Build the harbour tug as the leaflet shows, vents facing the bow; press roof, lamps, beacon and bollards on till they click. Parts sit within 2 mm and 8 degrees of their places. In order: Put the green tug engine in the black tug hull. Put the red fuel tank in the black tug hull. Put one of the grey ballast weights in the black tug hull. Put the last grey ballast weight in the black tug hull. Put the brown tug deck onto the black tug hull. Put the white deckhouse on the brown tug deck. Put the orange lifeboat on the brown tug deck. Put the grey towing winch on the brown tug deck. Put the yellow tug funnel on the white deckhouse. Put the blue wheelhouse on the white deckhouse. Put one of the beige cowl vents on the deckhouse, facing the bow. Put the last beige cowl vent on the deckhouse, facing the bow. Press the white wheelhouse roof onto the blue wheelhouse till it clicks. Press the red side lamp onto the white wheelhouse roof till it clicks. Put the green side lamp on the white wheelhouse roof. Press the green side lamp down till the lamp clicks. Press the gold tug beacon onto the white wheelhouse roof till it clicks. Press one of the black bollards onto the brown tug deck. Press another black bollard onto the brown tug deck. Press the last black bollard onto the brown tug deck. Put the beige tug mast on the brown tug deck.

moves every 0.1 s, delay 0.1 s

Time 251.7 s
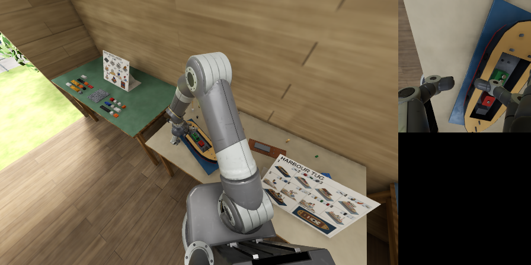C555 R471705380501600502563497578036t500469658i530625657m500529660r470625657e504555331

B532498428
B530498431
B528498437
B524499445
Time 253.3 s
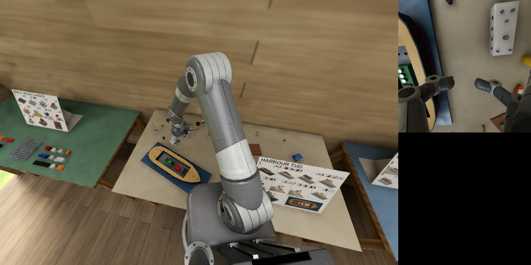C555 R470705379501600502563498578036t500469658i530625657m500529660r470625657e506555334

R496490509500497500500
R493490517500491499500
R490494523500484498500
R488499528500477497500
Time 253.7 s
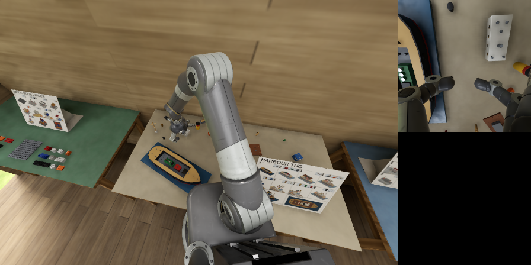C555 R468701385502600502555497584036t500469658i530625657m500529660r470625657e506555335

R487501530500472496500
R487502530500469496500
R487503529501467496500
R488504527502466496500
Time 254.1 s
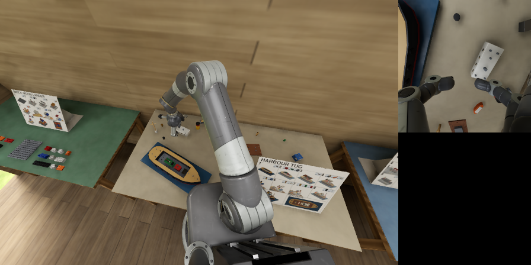C555 R462702398506600504513496599036t500469658i530625657m500529660r470625657e505563340

R488504525503466497500
R489504525503466497500
R489504525504466497500
R489505524504466498500
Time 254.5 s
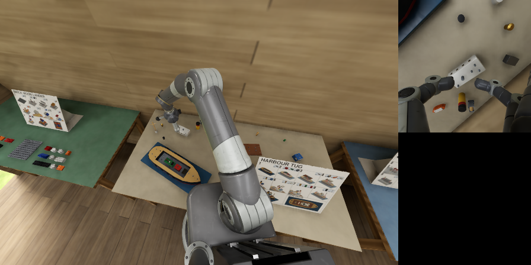C555 R457704409508599511461493592036t500469658i530625657m500529660r470625657e503571345

R490505524504466499500
R491505525505466499500
R491505525505466500500e511515512
R489506525505466500500e515517513
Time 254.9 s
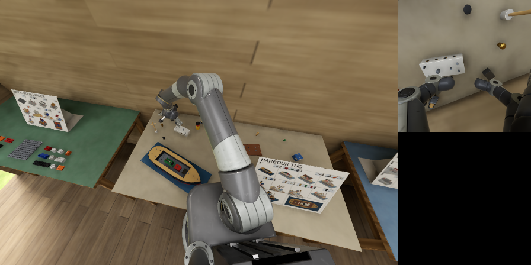C555 R452706420502598520420490559036t500469658i530625657m500529660r470625657e505578349

R490507527505467501500
R489508529504468501500
R489510530504468502500
R489512530504471502500
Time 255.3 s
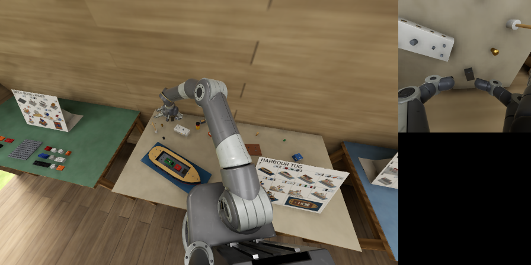C555 R447709433490597523401487511036t500469658i530625657m500529660r470625657e511588355

R491514530504476502500
R492516524502485502500
R495517517501494502500
R497510509
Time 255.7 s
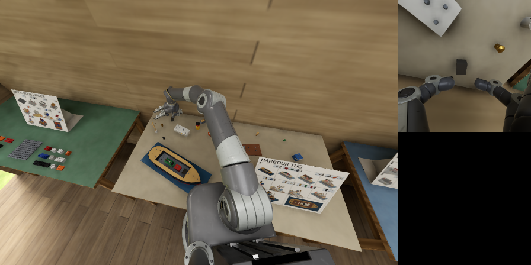C555 R443716444481596522403485481036t500469658i530625657m500529660r470625657e513605360

hold
R500499500
hold
R500501500
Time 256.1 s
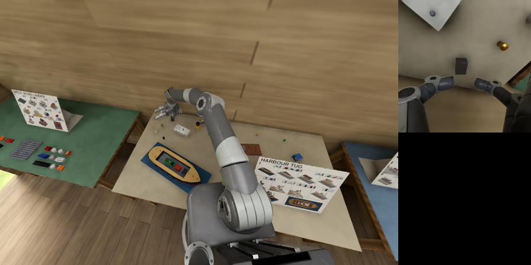C555 R443717446480595523403485480036t500469658i530625657m500529660r470625657e512609360

R500506500500501500500
R501511500500503499500
R500514500500504499500
R500514501501503500500
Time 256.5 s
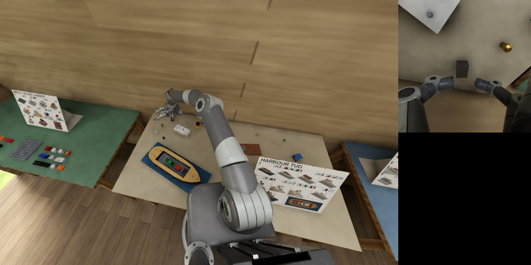C555 R443721446482596523403485483036t500469658i530625657m500529660r470625657e511611360

R500513501
R501512500
R500511499
R500508500
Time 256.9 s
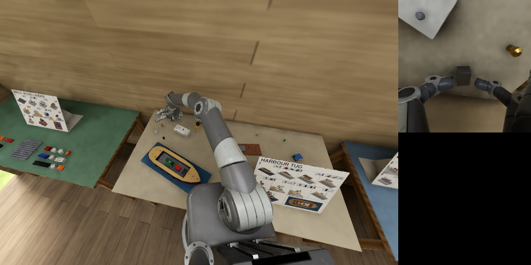C555 R443727446482595524402485485036t500469658i530625657m500529660r470625657e509615360

R500506500500501500500
R500504500
R500502500
hold
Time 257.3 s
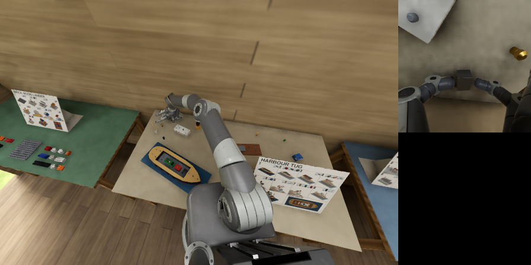C555 R443729446482595524402485486036t500469658i530625657m500529660r470625657e509617360

hold
Rt500505500m500495500
hold
Rm500495500
Rt500503500m500495500
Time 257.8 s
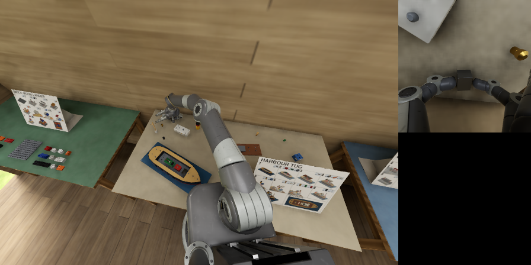C555 R443729446482595524402485486029t500472658i530625657m500525660r470625657e509617360

Rt500503500m500495500
Rm500495500
Rt500504499m500500499
Rt500500499i500499501m500496498r500499501
Rt500502497i500494505m500493496r500495504
Rt500504497i500493506m500489495r500493506
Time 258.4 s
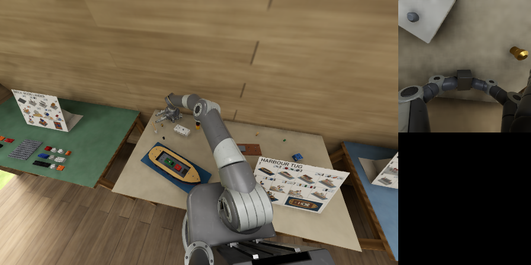C555 R443729446482595524402485486023t500475658i530624657m500522660r470625657e508617360

R500497500i500493506r500493506
R500493500t500506498i500492506r500492506
R500489500i500492506m500491497r500492506
R501486500i500492506r500492506
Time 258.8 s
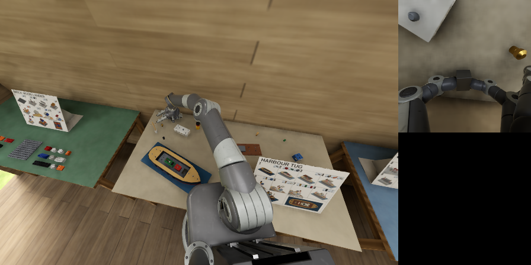C555 R443728446482595524402485486021t500475658i530617664m500519659r470617664e509616360

R501484500i500492505r500492505
R500483500i500492505m500491496r500492505
R500486499
R500488500t500507497i500494503r500494503
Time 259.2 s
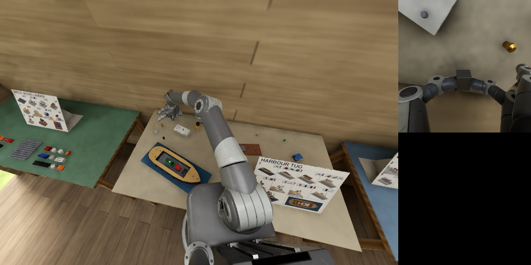C555 R443722446482595524402485486021t500475658i530606671m500519660r470606671e510611360

R500494499
hold
R500499500t500506497i500496502r500495502
hold
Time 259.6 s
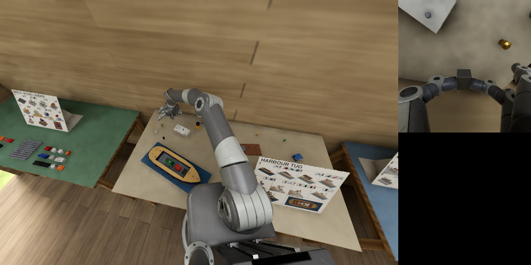C555 R443719446482595524402485486020t500475658i530600674m500519660r470601674e510609360

Rt500507497i500496502m500490496r500495502
hold
R500496498
R501490496
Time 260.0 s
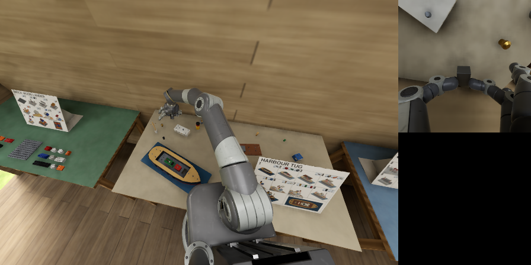C555 R443719446482595524402485486018t500476658i530597676m500518660r470596676e510609360

R505483490
R512480481e518465498
R520482472500501500500e525458496
R527486465500502500500
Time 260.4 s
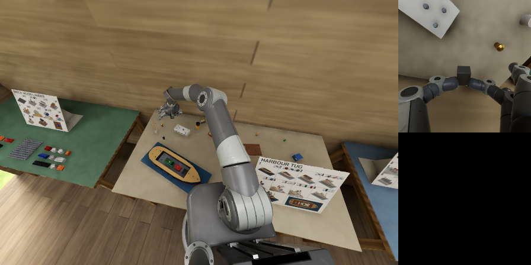C555 R445713441482595524402485486018t500476658i530596676m500518660r470595676e515599359

R531491461499503500500
R535495457499503500500
R538498454499503500500
R540501453499503499500
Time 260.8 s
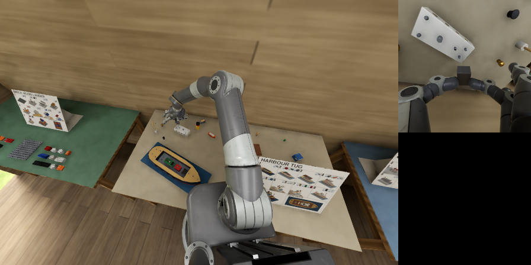C555 R459708424483595526402485490018t500476658i530596676m500518660r470595676e525578354

R540503453499504499500
R539505454499504500500
R537507457499503500500
R531508464499503499500
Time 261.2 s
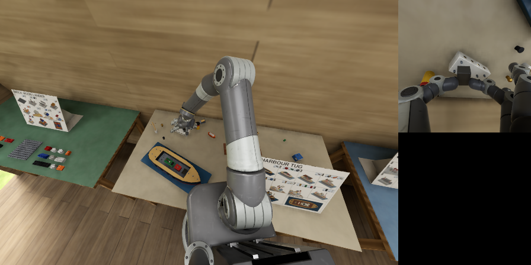C555 R476709404484595527401485495018t500476658i530596676m500518660r470595676e526562345

R524509470
R522510472499502499500
R523513472499502499500
R524518472499502499500e463507491
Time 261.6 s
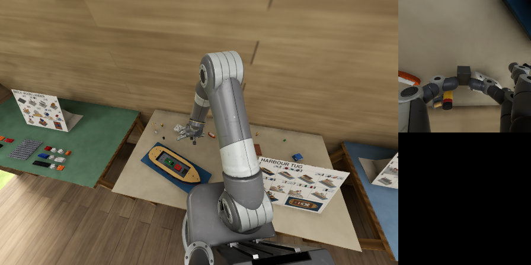C555 R488713390485595526401485499018t500476658i530596676m500518660r470595676e513556337

R520520478
R512521487
R506516494
R502507498
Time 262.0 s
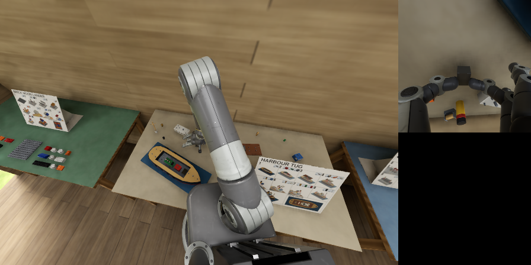C555 R496722380485596526401485501018t500476658i530596676m500518660r470595676e499561336

hold
hold
hold
hold
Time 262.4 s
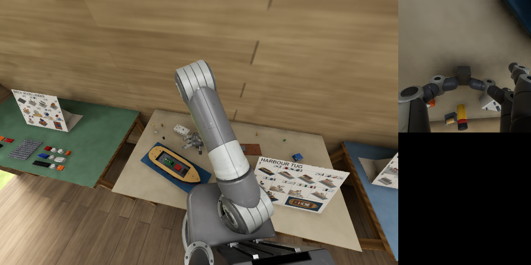C555 R497724380486596526401485501018t500476658i530596676m500518660r470595676e497562336

hold
hold
R499500500
hold
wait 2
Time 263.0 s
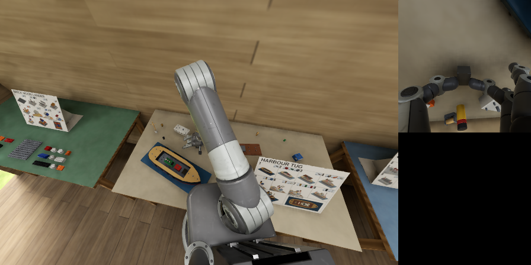C555 R497724380486596526401485501018t500476658i530596676m500518660r470595676e497563336

R500500500499500498500
R499502500499500495500
R499504500499500494500
R499505499499500495500
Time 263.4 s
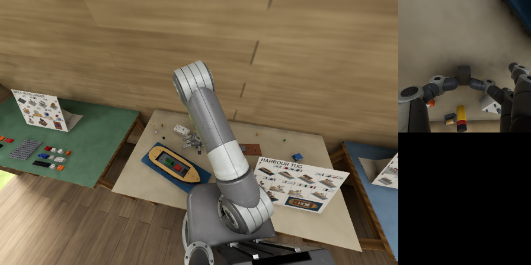C555 R496724380490596525401490501018t500476658i530596676m500518660r470595676e496563336

R499505500499500498500
R500505501t500507497i500498500m500490495
hold
hold
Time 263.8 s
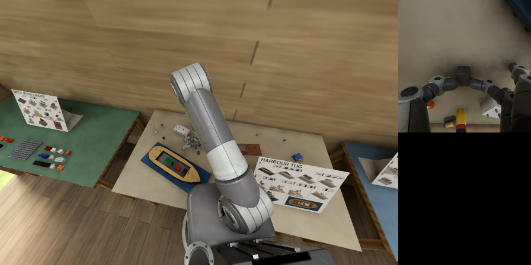C555 R496726380493597524400493501018t500477657i530595676m500518660r470595676e494564336

hold
R500503500t500503499m500494498
Rt500499500m500499500
Rt500498500m500501500
Rt500497500m500503500
Rt500496500m500505500
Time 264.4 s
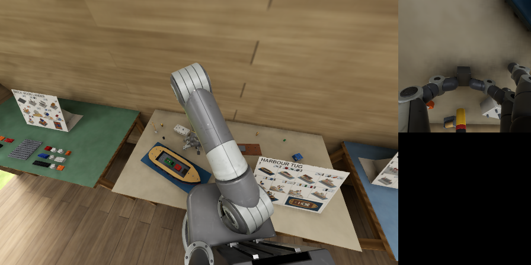C555 R496726380493597524400493501019t500476657i530594676m500518660r470595676e494565336

Rt500491502i500509496m500511500r500508496
Rt500492501i500519490m500510500r500517491
R501499500t500496500i500518490m500507500r500517491
R501496500i500516489r500516490
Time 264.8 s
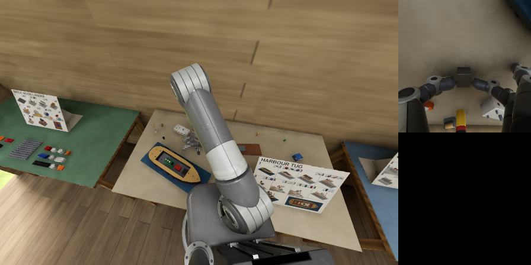C555 R496727380493597524400493501034t500469658i530602673m500527660r470602673e494565336

R500491500i500514490r500514489
R500486500r500511491
R500483500i500507495
R500483500i500502498r500504497
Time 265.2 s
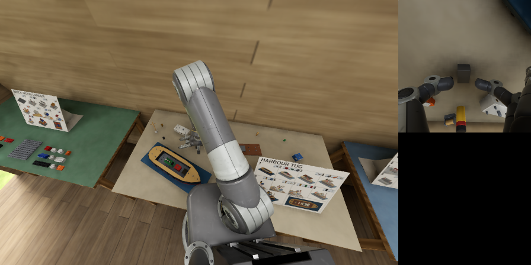C555 R496723380493597524400493501038t500468657i530622659m500530660r470621660e497562335

R500486500
R500492500i500501499r500501499
hold
hold
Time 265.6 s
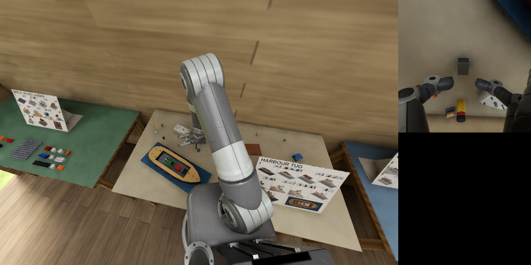C555 R496717380493597524400493501038t500468658i530624658m500530660r470625657e502556333

R499499500499504500500t500496500m500504500r500503497
R500497500499508500500
R500497500498513499500
R499497500497519500500
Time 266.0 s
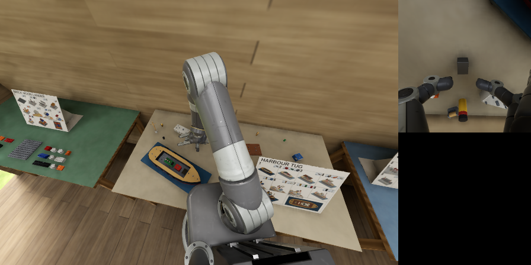C555 R496717380495597523400493507043t500466658i530625657m500532660r470622659e503556333

R499496501496525500500
R500496501495529501500
R500496500495532502500
R500497500495533502500
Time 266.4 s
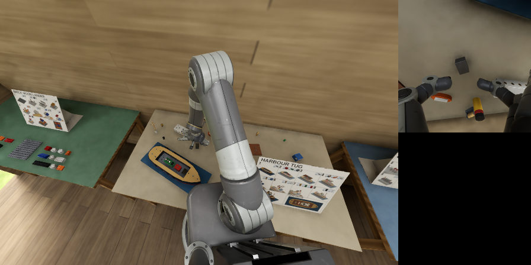C555 R496715380502598518410494542046t500464658i530625657m500534660r470623659e508555335

R500499499495533502500
R500500499495534503500
R501502500496534504500
R501503500497533505500
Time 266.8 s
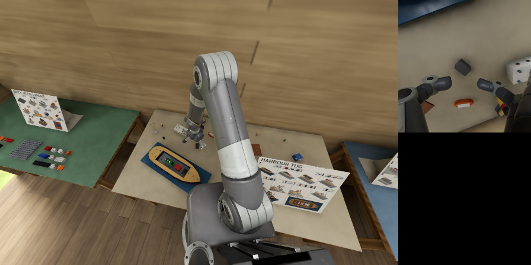C555 R496714379506599509443496582046t500464658i530625657m500534660r470623659e511556337

R500504500497530505500
R500504500498526504500
R501504500499520503500
R501503500500513502500
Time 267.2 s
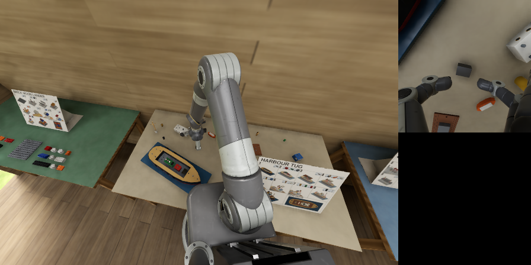C555 R496716379502600503487498599046t500464658i530625657m500534660r470623659e513558339

R501502500500507501500
R500501500
hold
hold
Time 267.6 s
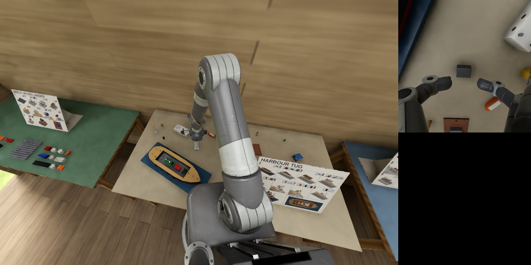C555 R496717379500600502501498600046t500464658i530625657m500534660r470623659e514558340

R501505500
R501511500500500501500
R500514500500501501500
R500514500
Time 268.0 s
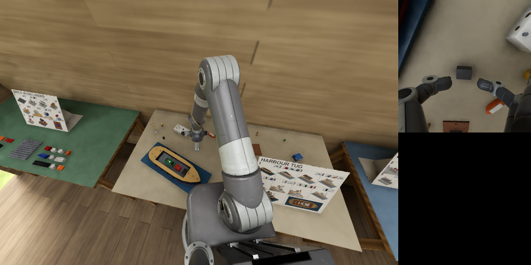C555 R497720379499600502501498600046t500464658i530625657m500534660r470623659e514560341

R500512499
R500510500
R500508500
R500505500
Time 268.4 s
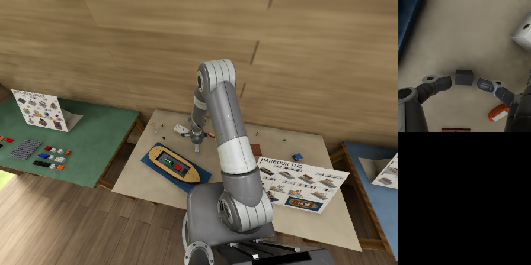C555 R497726379499600502501498600046t500464658i530625657m500534660r470623659e513564344

hold
hold
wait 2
Rt500503500m500496500r500502498
R501501500t500510500m500488500
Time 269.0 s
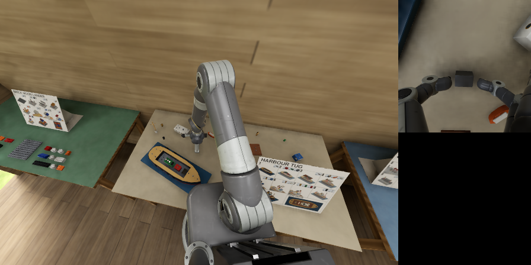C555 R497726379499600502501498600046t500464658i530625657m500534660r470623659e512565345

Rm500488500
Rt500513500m500488500
Rt500506501m500499500
Rt500499499i500499501m500496498r500502498
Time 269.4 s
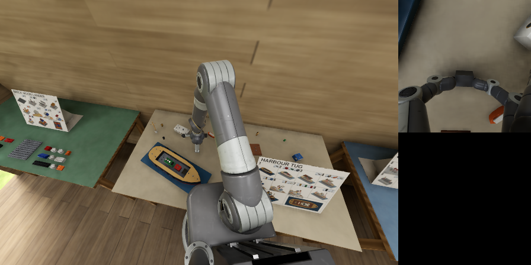C555 R497726379499600502501498600029t500472659i530625657m500525661r470622660e512566345

Rt500499498i500495504m500494496r500499500
Ri500493506r500498502
Rt500502499i500493506m500494498r500498502
Rt500503499i500493506
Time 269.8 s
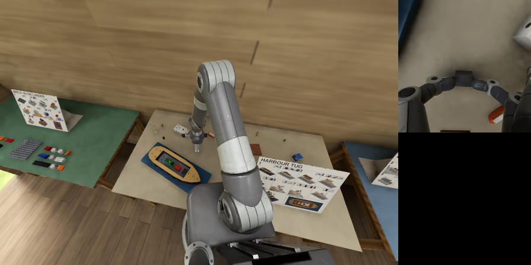C555 R497726379499600502501498600028t500471657i530620661m500523659r470617663e512565345

Ri500495504
Ri500498501r500499501
Ri500501499
R500500500i500500499
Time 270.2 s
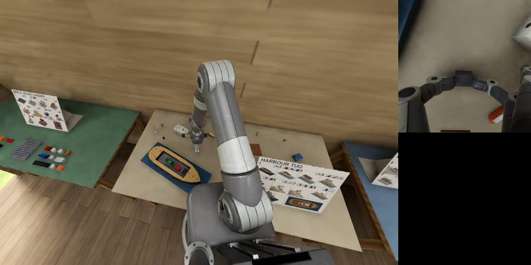C555 R497726380499600502501498600028t500471657i530614666m500523659r470618663e512565345

Ri500497502
R500499500
R500497500
R500494500t500504499i500497502m500494499
R500490500t500505498i500496502m500494498r500499501
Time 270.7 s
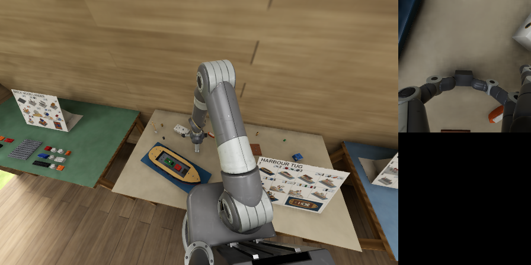C555 R497726379499600502501498600028t500471658i530612667m500523660r470617664e513565344

R500486500i500495503m500492497r500498502
R500485500t500506498i500494503m500491496r500496503
R500485500i500494504m500490496r500496503
R500486500t500507497i500493504m500489495r500497502
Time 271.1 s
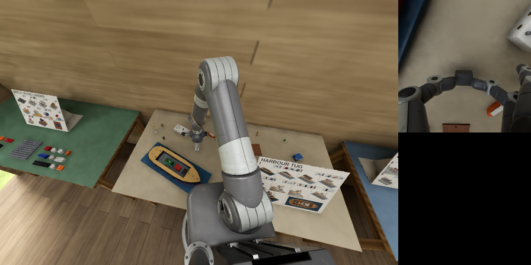C555 R497721379499600502501498600027t500472658i530607670m500522661r470614666e514561342

R500488499t500508497i500493504r500498502
R500493500
Ri500495502r500499501
Ri500496502r500498501
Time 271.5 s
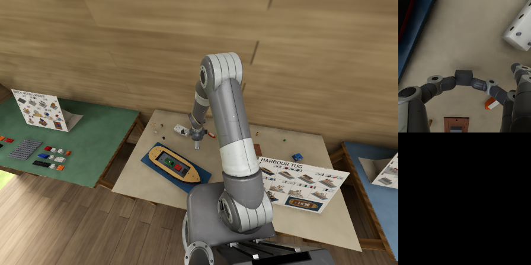C555 R497716379499600502501498600027t500472658i530599674m500522661r470609670e515557339

Rr500496502
hold
R500502500m500489495r500496502
R500506500i500499500r500495503
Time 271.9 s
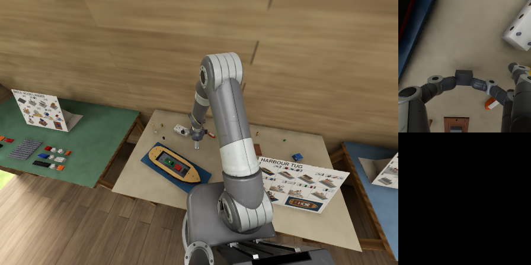C555 R497716379499600502501498600026t500473658i530595676m500522661r470605672e515558339

R500510500r500494503
R500512500
R499512500
R500512500r500497501
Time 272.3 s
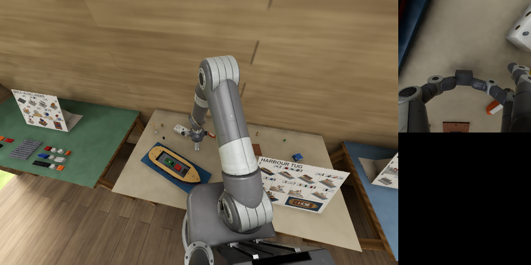C555 R497721379499600502501498600026t500473658i530594676m500522661r470599675e514561342

R500511500
R500509500r500497501
R501506499
R501504500
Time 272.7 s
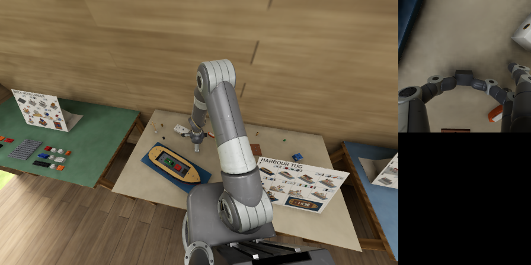C555 R497726379499600502501498600025t500473658i530594676m500522661r470596676e512565344

R500504500
R500505500
hold
hold
R500502499t500505498m500492497
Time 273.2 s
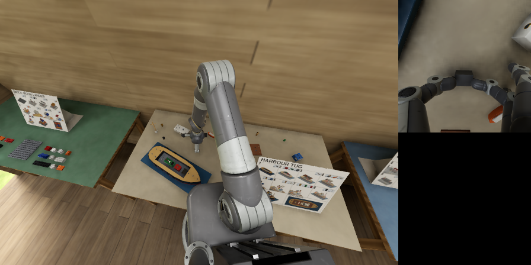C555 R496726380499600502501498600026t500472658i530594676m500522660r470595676e512565345

R500500499t500502499m500497499
R500501499t500499500m500501500
Rt500498500m500502500
Rt500497500m500503500
R501501500t500498500
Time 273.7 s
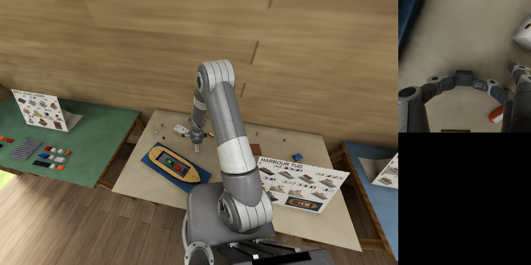C555 R496726379499600502501498600028t500472658i530594676m500524660r470595676e512565344

hold
hold
Ri500513494m500501500r500512494
Rt500501500i500517491r500517491
Rt500507500i500528482m500495500r500528482
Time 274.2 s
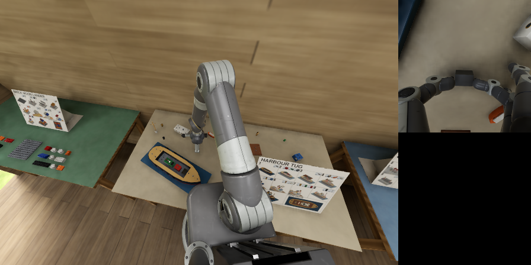C555 R497726379499600502501498600032t500470658i530597675m500526660r470597675e512565345

Rt500506500
Rt500505500m500495500
Rt500501499m500497498
Rt500502498i500499501m500494497r500499500
